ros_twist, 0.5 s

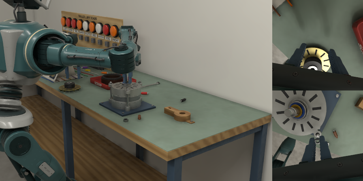R 382 -268 1001, 0 0 -100, 61 -79 1, 12. L 380 271 904, 1 0 -100, 71 -71 1, 56. Base. Camera -467 -1500 1412, 56 77 -29, 81 -59 0

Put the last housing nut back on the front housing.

right_twist: {linear: {x: 0.000, y: 0.000, z: -0.051}, angular: {x: 0.00, y: 0.00, z: 0.00}}
right_gripper: {position: 0.000}
left_twist: {linear: {x: 0.000, y: 0.000, z: 0.000}, angular: {x: 0.00, y: 0.00, z: 0.00}}
left_gripper: {position: 0.056}
cmd_vel: {linear: {x: 0.000, y: 0.000}, angular: {z: 0.000}}
